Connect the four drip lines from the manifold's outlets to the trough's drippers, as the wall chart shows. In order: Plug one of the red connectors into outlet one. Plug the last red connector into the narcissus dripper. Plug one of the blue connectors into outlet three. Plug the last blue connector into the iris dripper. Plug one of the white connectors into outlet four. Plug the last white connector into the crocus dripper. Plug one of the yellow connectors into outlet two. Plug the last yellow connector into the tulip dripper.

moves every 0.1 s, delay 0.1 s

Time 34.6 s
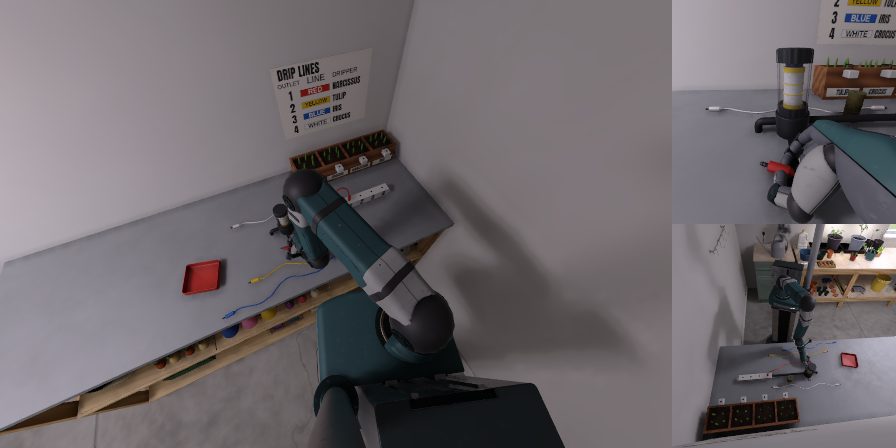C558 R448720356436576497496500600002t518534606i520557608m507545563e484594330

R504470501502499499500i501487492
R508462502503499497500m500501499
R513456504505498496500
R518452504507497494500
R521448505508497493500
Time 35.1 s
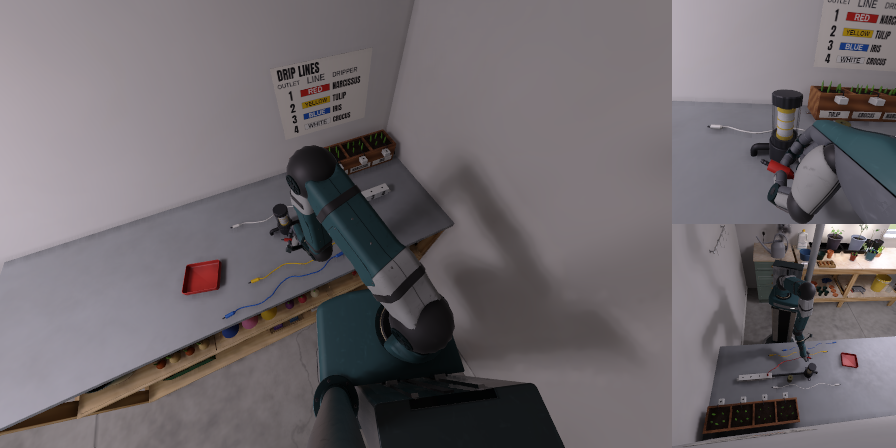C558 R453701357439580501494494600002t518534606i518557608m507545563e490577327

R522446506508497492500
R524447506508497492500
R524448506508497491500
R525454509509496490500
R527462512511496488500
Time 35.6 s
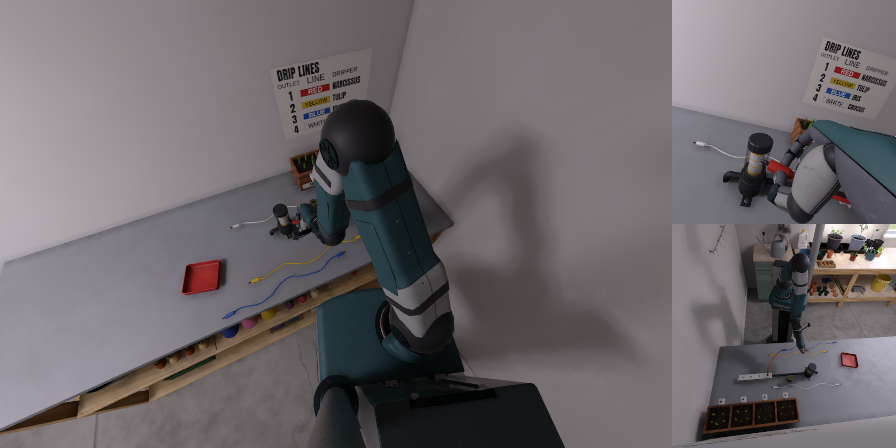C558 R466672361452587511486480597002t518534606i518557608m507546562e507550315

R529474515512495486500
R532484518513495484500
R534492521513494482500
R536498521513494480500
R538500519513494479500
